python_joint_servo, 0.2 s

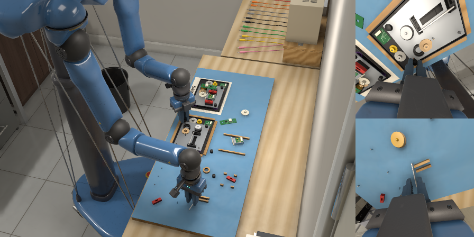R joints 16 13 90 0 -103 -93, 495 -338 47, 0 0 -100, 97 -22 0, 16. L joints -33 -5 114 0 -109 -12, 345 45 63, 0 0 -100, -70 -71 0, 12. Torso joints 720. Base. Camera 821 -1246 1400, -26 67 -70, 95 30 -7
right.servo_j([0.284, 0.219, 1.570, -0.006, -1.791, -1.631])
right.gripper.move(0.016)
left.servo_j([-0.573, -0.095, 1.995, -0.002, -1.899, -0.207])
left.gripper.move(0.012)
torso.move(0.720)
base.move(0.000, 0.000, 0.000)

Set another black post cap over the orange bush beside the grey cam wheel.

right.servo_j([0.284, 0.219, 1.568, -0.006, -1.788, -1.630])
left.gripper.move(0.000)
